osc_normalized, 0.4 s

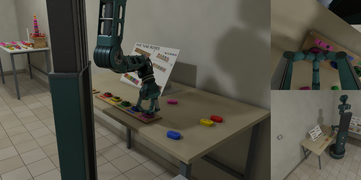R 200 102 23, -2 3 -100, -63 78 4, 4, tips 0 -11 136, 8 5 137, -9 5 136. Base. Camera 162 -935 495, -2 95 -32, 100 3 0

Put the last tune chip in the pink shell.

[0.000, 0.000, -0.017, 0.000, 0.000, 0.000, 1.00, 0.000, 0.000, 0.000, 0.000, 0.000, 0.000, 0.000, 0.000, 0.000, 0.000, 0.000, 0.000]
